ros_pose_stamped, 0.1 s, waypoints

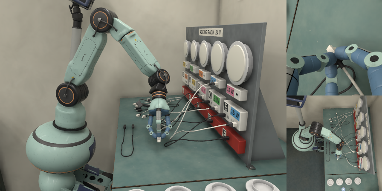R 348 -283 856, -11 -66 -74, 13 73 -67, 4, tips 0 -5 141, 12 2 144, -12 2 144. Base. Camera 247 -1053 1252, 6 96 -29, 100 -7 -4
pose: {position: {x: 0.3483, y: -0.2826, z: 0.8559}, orientation: {x: -0.078, y: -0.930, z: 0.357, w: 0.027}}
gripper: {position: 0.0037}
thumb: {thumb_x: 0.0000, thumb_y: -0.0049, thumb_z: 0.1411}
index: {index_x: 0.0124, index_y: 0.0023, index_z: 0.1442}
middle: {middle_x: -0.0119, middle_y: 0.0017, middle_z: 0.1443}
base: {forward: 0.0000, left: 0.0000, turn_left: 0.000}

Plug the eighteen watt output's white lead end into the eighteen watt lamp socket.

pose: {position: {x: 0.3531, y: -0.2855, z: 0.8700}, orientation: {x: -0.073, y: -0.931, z: 0.357, w: 0.025}}
gripper: {position: 0.0000}
thumb: {thumb_x: 0.0000, thumb_y: -0.0008, thumb_z: 0.1389}
index: {index_x: -0.0066, index_y: -0.0036, index_z: 0.1335}
middle: {middle_x: 0.0069, middle_y: -0.0041, middle_z: 0.1324}
base: {forward: 0.0000, left: -0.0001, turn_left: 0.000}
